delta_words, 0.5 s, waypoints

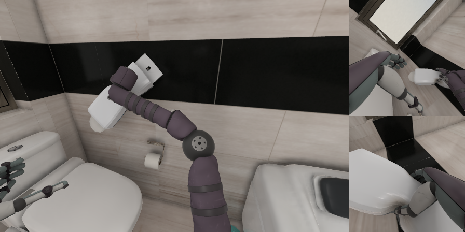R -278 181 746, -1 66 75, -73 -51 45, 94, tips 17 1 141, 21 110 139, 4 109 140, -13 108 135, -28 112 118. L -311 250 230, 27 4 96, 94 20 -27, 114, tips 15 24 137, 21 -109 141, 4 -109 141, -13 -110 136, -28 -111 118. Head -39 24. Camera 1232, 0 41 91, 100 0 0

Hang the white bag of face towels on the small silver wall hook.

R down 8 away 4 tipaway 0 close 15t497516499i500493501m500494500r501496500l500495503 L right 0 tipaway 0
